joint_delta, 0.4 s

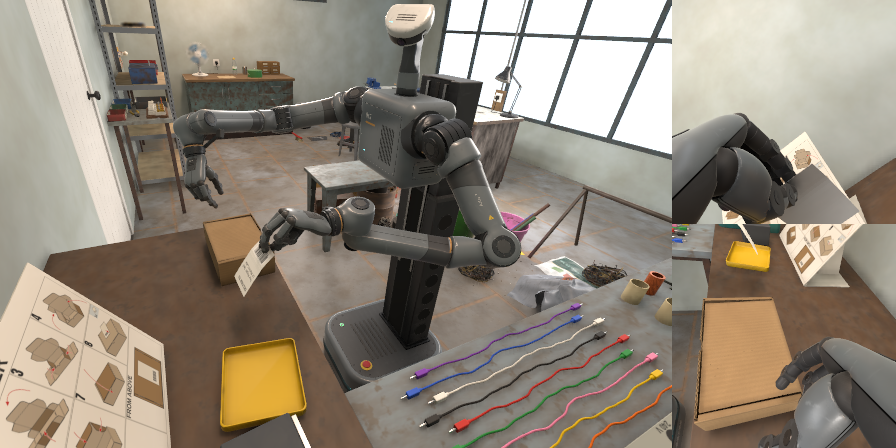R joints 60 46 -46 78 95 -83 -12, 613 -137 141, -41 -2 -91, 51 82 -25, 32, tips 17 13 123, 26 79 125, 6 44 75, -13 40 66. L joints -14 46 -15 127 -42 -36 79, 551 273 199, 78 6 -62, -62 -4 -79, 0, tips 17 -40 122, 24 -53 124, 6 -53 124, -14 -43 56. Torso joints 652. Base. Camera 687 891 614, -38 -78 -49, -91 41 4

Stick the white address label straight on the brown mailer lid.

R499500500500500501499499t500501500i500500500m500500499r500500500 L625409320499451349432500t501493497i499506498m500504498r500500500 T501 B500500500
